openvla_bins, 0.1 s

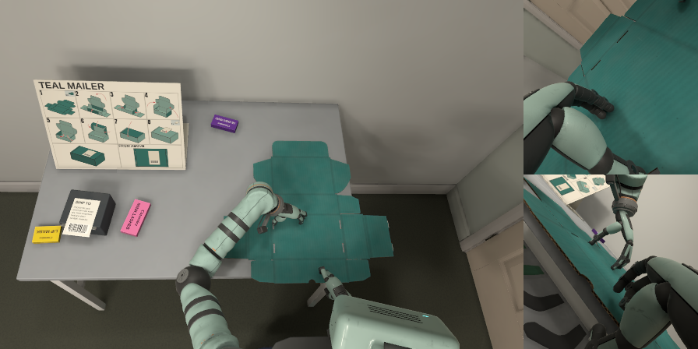R 184 320 1206, -26 -1 96, -30 -95 -9, 29, tips 13 11 91, 13 67 92, 5 37 63. L 83 151 1271, -5 47 88, -99 8 -10, 71, tips 12 3 104, 18 -81 106, 4 -81 104. Base. Camera 1974, 7 -47 -88

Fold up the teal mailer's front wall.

128 128 128 128 128 128 91 128 128 128 128 128 128 128 128 128 128 128 128 128 128 128 223 128 128 128 128 128 128 128 128 128 128 128 128
